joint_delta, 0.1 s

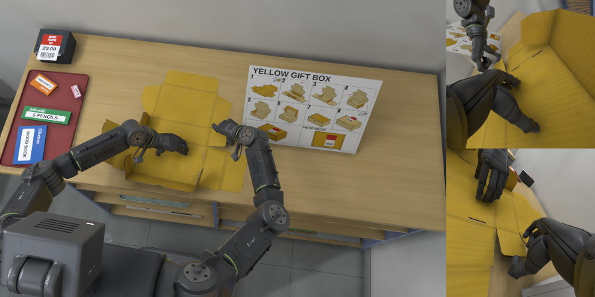R joints 46 33 -57 59 97 -45 -61, 599 -177 26, 8 13 -99, 52 84 16, 27, tips 14 13 90, 13 68 91, 5 36 62, -8 34 55, -18 33 50. L joints 44 20 -66 73 71 -50 -40, 508 -8 13, 1 -3 -100, -23 97 -3, 81, tips 13 10 103, 18 -89 104, 4 -89 105, -11 -90 102, -24 -87 86. Torso joints 842. Base. Camera 76 -266 1303, 35 6 -93, 18 -98 0

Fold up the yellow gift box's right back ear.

R488484519447523495439499t502500500i500500500m500500500r500500500l500500500 L501492495484499498497500t499496500i500500500m499499501r500500500l500500500 B500500500
